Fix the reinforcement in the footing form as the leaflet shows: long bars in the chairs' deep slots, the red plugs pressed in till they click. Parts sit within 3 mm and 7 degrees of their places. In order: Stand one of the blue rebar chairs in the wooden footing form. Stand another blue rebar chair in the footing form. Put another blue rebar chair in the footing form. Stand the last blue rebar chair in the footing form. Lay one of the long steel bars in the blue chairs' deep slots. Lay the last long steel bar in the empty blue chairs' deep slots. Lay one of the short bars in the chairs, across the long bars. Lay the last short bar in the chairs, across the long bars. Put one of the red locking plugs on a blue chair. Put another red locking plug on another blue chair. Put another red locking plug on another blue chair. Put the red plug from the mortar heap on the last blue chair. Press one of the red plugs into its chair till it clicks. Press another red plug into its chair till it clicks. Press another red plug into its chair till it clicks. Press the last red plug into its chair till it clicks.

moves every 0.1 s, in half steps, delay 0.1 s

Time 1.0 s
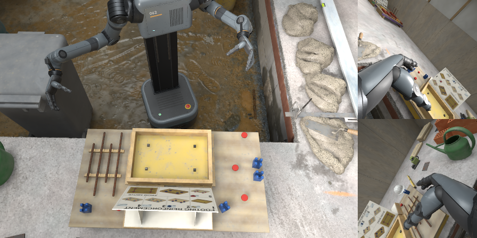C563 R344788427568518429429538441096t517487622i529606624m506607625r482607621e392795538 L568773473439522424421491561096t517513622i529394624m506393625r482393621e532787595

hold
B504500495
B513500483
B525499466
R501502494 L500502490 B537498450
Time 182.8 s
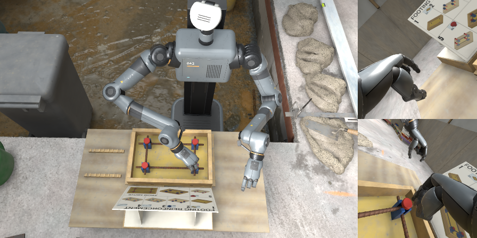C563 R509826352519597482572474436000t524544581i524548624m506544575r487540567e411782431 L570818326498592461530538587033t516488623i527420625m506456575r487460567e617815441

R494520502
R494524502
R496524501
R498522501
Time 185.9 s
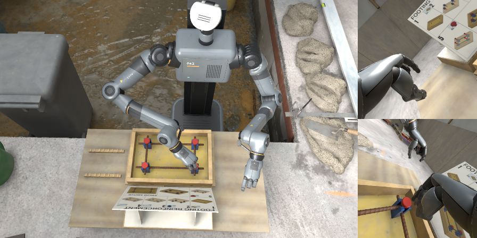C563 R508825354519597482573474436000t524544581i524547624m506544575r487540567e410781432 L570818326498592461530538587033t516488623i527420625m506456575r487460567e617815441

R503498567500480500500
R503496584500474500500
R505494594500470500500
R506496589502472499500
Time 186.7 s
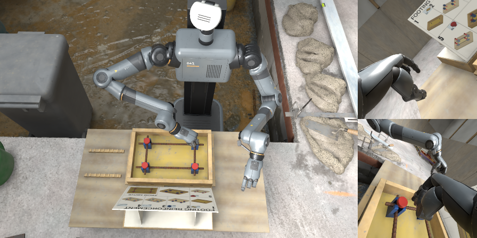C563 R509825384523597489589474462000t524544581i524547624m506544575r487540567e401768443 L570818326498592461530538587033t516488623i527420625m506456575r487460567e617815441

R501504504
R500502500
hold
hold
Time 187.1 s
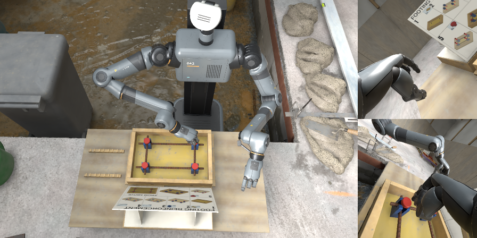C563 R510825386524597490590474464000t524544581i524547624m506544575r487540567e401768443 L570818326498592461530538587033t516488623i527420625m506456575r487460567e617815441

R500512500
R500522500
R502526499
R502524499
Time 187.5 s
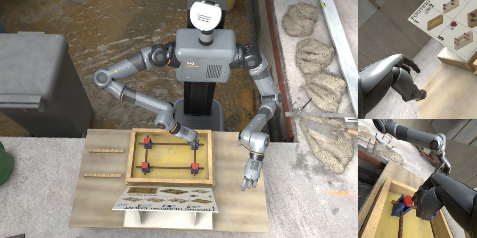C563 R510828386524597490590474464000t524544581i524547624m506544575r487540567e401769443 L570818326498592461530538587033t516488623i527420625m506456575r487460567e617815441

R500522500
R500520500
R498522501
R498530501i500501500
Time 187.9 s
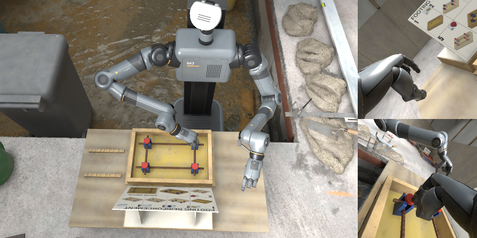C563 R510831385525596489590473465000t524544581i523546623m506544575r487540567e402772443 L570818326498592461530538587033t516488623i527420625m506456575r487460567e617815441

R498536501i500501500
R494540502i500501500
R492542503i500501501
Ri500502501
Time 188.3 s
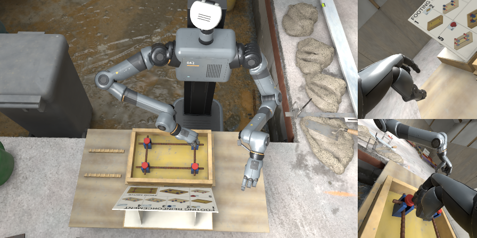C563 R511832385526596488589471465000t524544581i523544622m506544575r487540567e402773443 L571818327498592461530538587033t516488623i527420625m506456575r487460567e617815441

hold
Ri500502501
R491532501
R492520503i500502501
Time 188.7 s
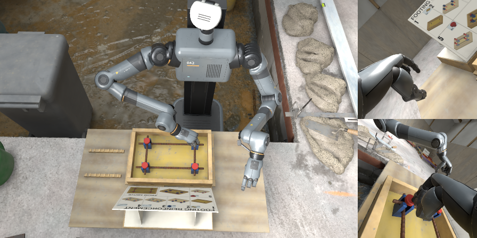C563 R511832385526596489589472465000t524544581i523544623m506544575r487540567e402773443 L570818327498592461530538587033t516488623i527420625m506456575r487460567e617815441

R496498501i500504501
R498476501i500503501
R500464500
R500468500i500501500
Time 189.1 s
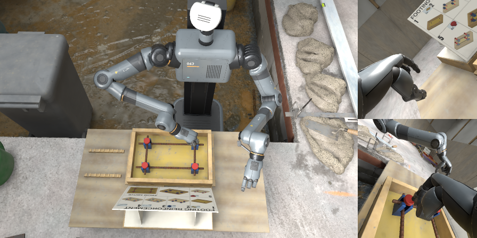C563 R510829385524597490590474464000t524544581i524548624m506544575r487540567e402771443 L570818326498592461530538588033t516488623i527420625m506456575r487460567e617815441

R500482500i500499500
hold
R500500500
hold
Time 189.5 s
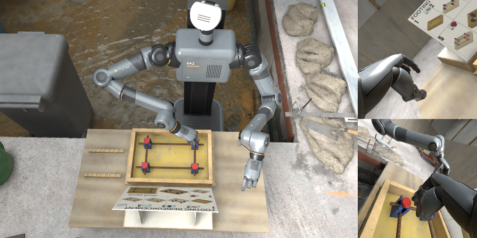C563 R510825385524597490590474464000t524544581i524548624m506544575r487540567e401768443 L570818326498592461530538587033t516488623i527420625m506456575r487460567e617815441

R500498500
R500488500
R497478500
R494478499500502500500 L500500500
R492482499e495496511
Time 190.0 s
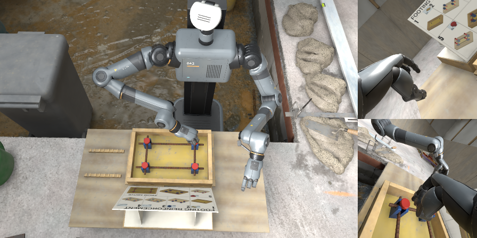C563 R510823386524597490590474464000t524544581i524548624m506544575r487540567e401766443 L570818326498592461530538587033t516488623i527420625m506456575r487460567e617815441

R502484503498500501500e501550519
R500484503e512618541
R486482498499504498500e530648557
R480482497i500499500e546644558
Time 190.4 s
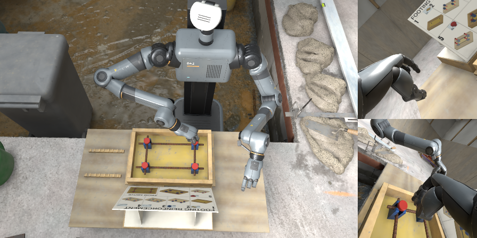C563 R509819386523597489590474464000t524544581i524548624m506544575r487540567e402777448 L571818326498592461530538587033t516488623i527420625m506456575r487460567e617815441

R480484497498506501500e569638552
R471488494498508501500e605650558
R463492492498512501500e643652561
R459496494498512501500e666626547
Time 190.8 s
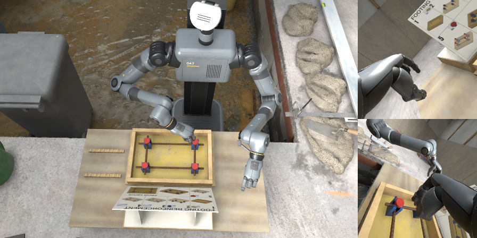C563 R504816385524596487588473460000t524544581i524548624m506544575r487540567e416809461 L570818326498592461530538587033t516488623i527420625m506456575r487460567e617815441

R459494494497512502500e664588528
R453494492497514502500e666560513
R433496488497518502500e661536499
R415498487497524502500e631514491
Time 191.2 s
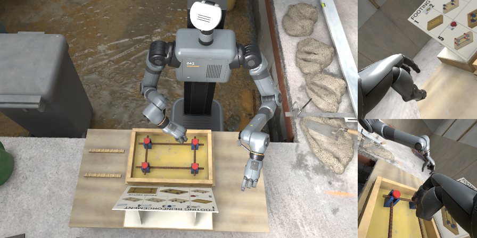C563 R493815383523596483583472452000t524544581i524547624m506544575r487540567e451830469 L570818326498592461530538587033t516488623i527420625m506456575r487460567e617815441

R405498486497526502500e560502492
R398498487494528502500e479500508
R396498485494528502500e424498524
R395498486494528502500e406490537
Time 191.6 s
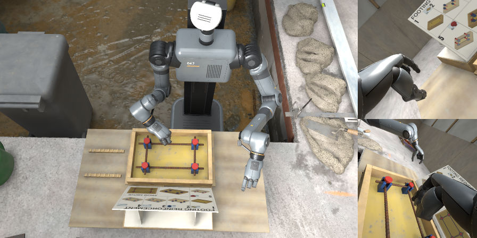C563 R473815381519596477572471438000t524544581i524547624m506544575r487540567e465831470 L571818326498592461530538587033t516488623i527420625m506456575r487460567e617815441

R395498486496528501500e427488532
R398500487496528501500
R399500485494528502500
R399500485494528502500
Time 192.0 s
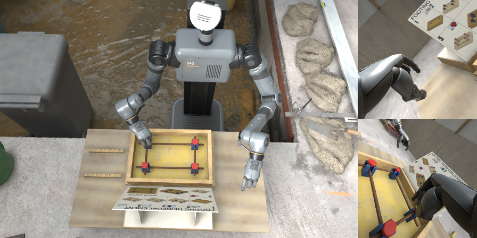C563 R450815378513595471558469425000t524544581i524547624m506544575r487540567e450829475 L570818326498592461530538587033t516488623i527420625m506456575r487460567e617815441

R398500487494530499500
R396500488494530499500
R399500488496528501500e488496486
R402502486497528502500e487496482
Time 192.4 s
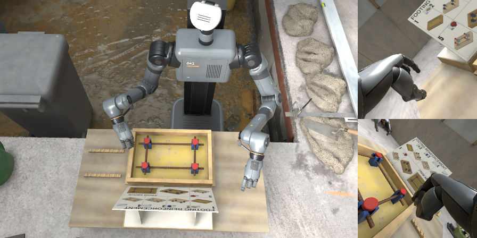C563 R427815375507593465541465416000t524544581i524547624m506544575r487540567e447829474 L570818326498592461530538587033t516488623i527420625m506456575r487460567e617815441

R413502488496524501500e488496484
R430504491496520501500
R451506493497514502500
R470508496498508501500
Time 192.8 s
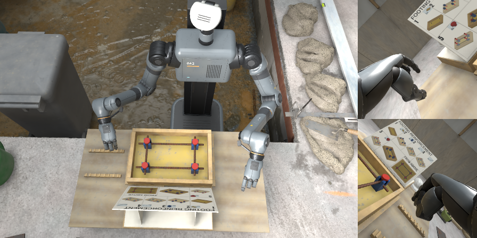C563 R408815372500592461525463411000t524544581i524547624m506544575r487540567e444828471 L570818326498592461530538587033t516488623i527420625m506456575r487460567e617815441

R487506499
R497502500501502502500
hold
hold
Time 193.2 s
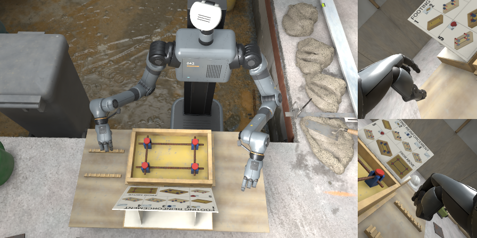C563 R404817372498592461522463410000t524544581i524547624m506544575r487540567e444827470 L570818326498592461530538587033t516488623i527420625m506456575r487460567e617815441

hold
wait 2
R503500500
hold
hold
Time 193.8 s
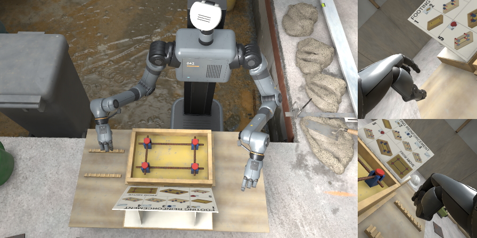C563 R404817372497592461522463410000t524544581i524547624m506544575r487540567e444827471 L570818326498592461530538587033t516488623i527420625m506456575r487460567e617815441

hold
hold
hold
hold
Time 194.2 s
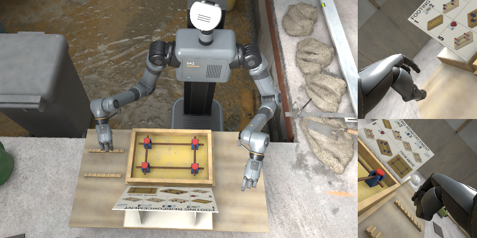C563 R404817372497592461522463410000t524544581i524547624m506544575r487540567e444827471 L570818326498592461530538587033t516488623i527420625m506456575r487460567e617815441

hold
hold
hold
hold
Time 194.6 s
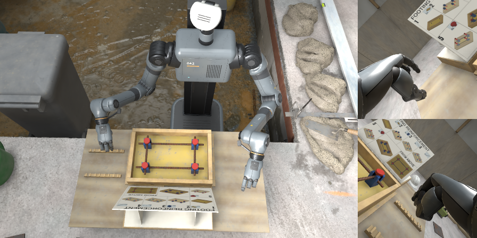C563 R404817372497592461522463410000t524544581i524547624m506544575r487540567e444827471 L570818326498592461530538587033t516488623i527420625m506456575r487460567e617815441

done
